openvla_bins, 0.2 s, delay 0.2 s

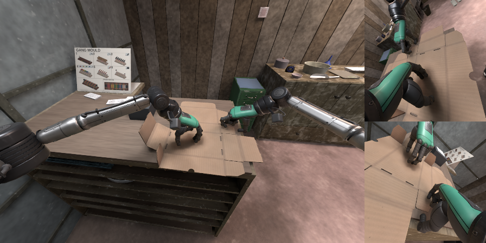R 220 38 601, -12 74 66, -94 -31 18, 28, tips 16 17 107, 16 77 108, 6 43 74, -10 40 66, -21 39 60. L 21 75 528, -6 79 61, -93 18 -33, 54, tips 15 -11 124, 23 -80 125, 6 -81 125, -10 -40 66, -21 -39 60. Base. Head 6 32. Camera 422, -1 -78 -63

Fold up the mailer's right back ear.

128 128 128 128 128 128 74 128 128 128 128 128 128 128 128 128 128 128 128 128 128 128 128 128 128 128 128 128 154 128 128 128 128 126 128 128 127 128 128 128 128 128 128 128 128 128 128 128 128
